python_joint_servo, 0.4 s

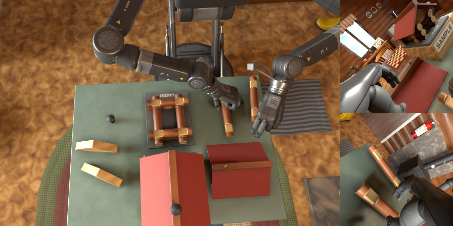R joints 90 31 -103 106 72 -31 -12, 457 31 840, 31 10 -95, 0 99 10, 42, tips 15 18 124, 24 75 126, 6 75 126, -10 41 66, -21 39 60. L joints 94 45 -96 109 39 -47 57, 576 101 933, 33 -8 -94, -83 45 -33, 42, tips 14 -18 124, 24 -75 125, 6 -75 126, -10 -40 66, -21 -39 60. Torso joints 244. Base. Camera 854 -219 1850, -36 3 -93, 7 100 0
right.servo_j([1.567, 0.540, -1.789, 1.858, 1.248, -0.546, -0.206])
right.gripper.move(0.042)
right.move_thumb(0.015, 0.018, 0.124)
right.move_index(0.024, 0.075, 0.126)
right.move_middle(0.006, 0.075, 0.126)
right.move_ring(-0.010, 0.041, 0.066)
right.move_little(-0.021, 0.039, 0.060)
left.servo_j([1.644, 0.779, -1.676, 1.901, 0.680, -0.815, 0.997])
left.gripper.move(0.042)
left.move_thumb(0.014, -0.018, 0.124)
left.move_index(0.024, -0.075, 0.125)
left.move_middle(0.006, -0.075, 0.126)
left.move_ring(-0.010, -0.040, 0.066)
left.move_little(-0.021, -0.039, 0.060)
torso.move(0.244)
base.move(0.000, 0.000, 0.000)

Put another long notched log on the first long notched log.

right.servo_j([1.555, 0.534, -1.791, 1.846, 1.240, -0.540, -0.211])
left.servo_j([1.646, 0.779, -1.675, 1.902, 0.681, -0.816, 0.996])
left.move_thumb(0.014, -0.017, 0.124)
left.move_little(-0.021, -0.039, 0.059)
